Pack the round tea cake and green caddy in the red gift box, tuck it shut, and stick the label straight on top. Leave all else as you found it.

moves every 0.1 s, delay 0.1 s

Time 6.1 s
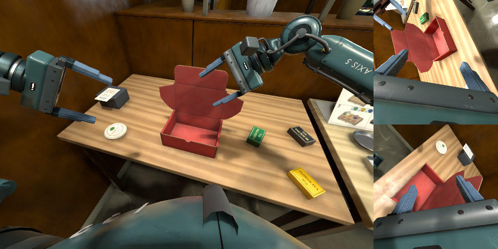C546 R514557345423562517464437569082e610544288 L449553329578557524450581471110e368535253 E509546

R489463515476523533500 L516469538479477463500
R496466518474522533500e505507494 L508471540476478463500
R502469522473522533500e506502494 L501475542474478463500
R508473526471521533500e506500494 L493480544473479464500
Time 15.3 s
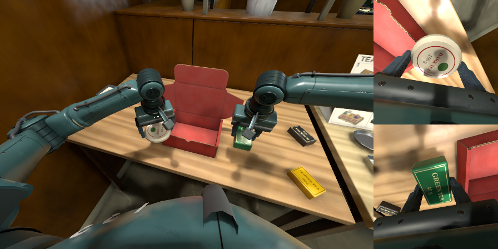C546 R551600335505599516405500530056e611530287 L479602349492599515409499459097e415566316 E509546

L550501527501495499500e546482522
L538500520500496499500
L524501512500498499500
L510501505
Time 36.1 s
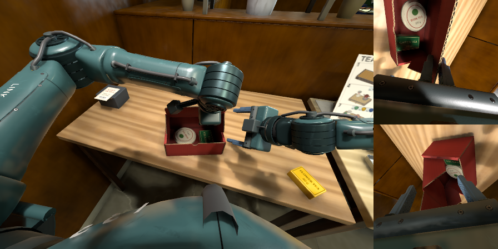C546 R539588337462562569478566428088e622522270 L514573344499575566499434575013e442530327 E509546

L500500500500500500487
hold
hold
hold
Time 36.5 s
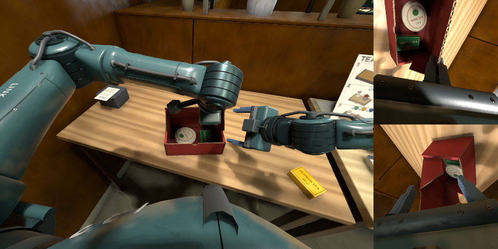C546 R539588337462562569478566428088e622522270 L514573344500575566499434575003e442530327 E509546

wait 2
L500500500500501501500
R499500501 L499500500500504501500
R497501502 L497500500500508501500
R494502504 L495500501500511501500
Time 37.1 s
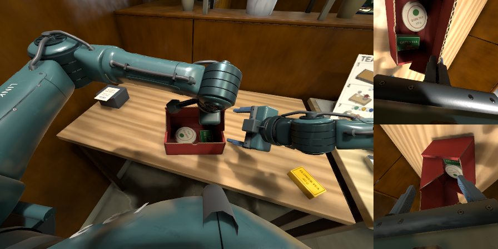C546 R539588337462562569478566428088e622522271 L514573344502576565502435576003e439530326 E509546

R492503505 L494500502500513501500
R492503505 L494500503500514501500
R493503505 L494501503500513501500
R495502504 L495501502500509501500
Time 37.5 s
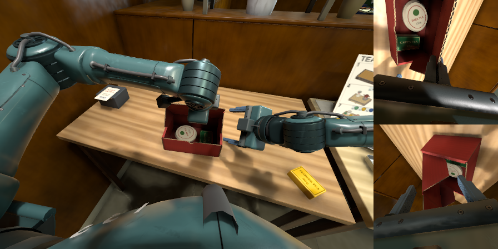C546 R536589339462562569478566428088e620523275 L512573345515576564516435574003e429531325 E509546

R497501502 L497500501500506500500
R498500501
R499500500 L500500500501501501500
L500500500
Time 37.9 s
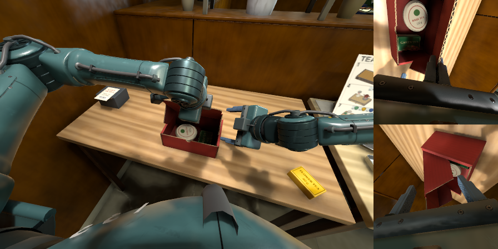C546 R535589340462562569478566428088e619523276 L510573346520576562522435573002e426532324 E509546

hold
R500501501
R496508507
R491516515500499500500
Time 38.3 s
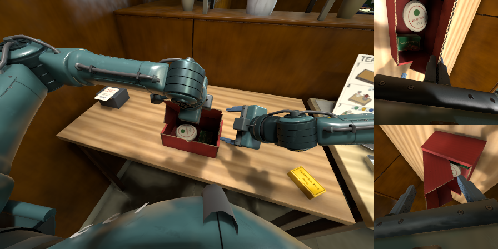C546 R534591341462562569478566428088e618524278 L510573346520575563522434572003e426532325 E509546

R489519517
R490516515500500501473
R494509509500500501500
R498504504
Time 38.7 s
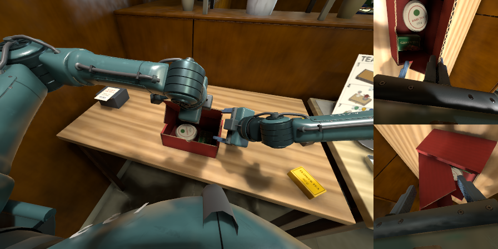C546 R530597347461562568478566428082e614529283 L510573346520576563522434572003e426532324 E509546

hold
L500500500500501500540
L500499500500501500540
L500500500500500501538
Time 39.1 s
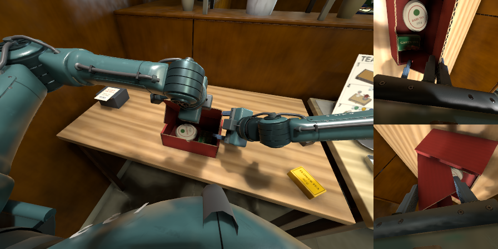C546 R530598347461562568478566428070e614530284 L510573346520576562522435572015e426532324 E509546

L500500500
hold
hold
hold
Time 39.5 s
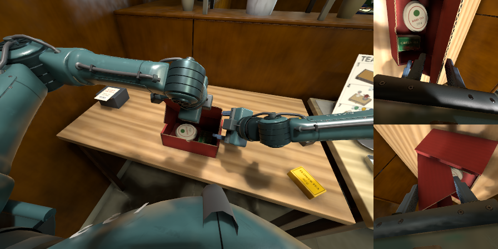C546 R530598347461562568478565428070e614529284 L510573346519576562523435572044e426531325 E509546

hold
L500500499
L505498492497500501500
L511496483493499502500
L512497477491499503500
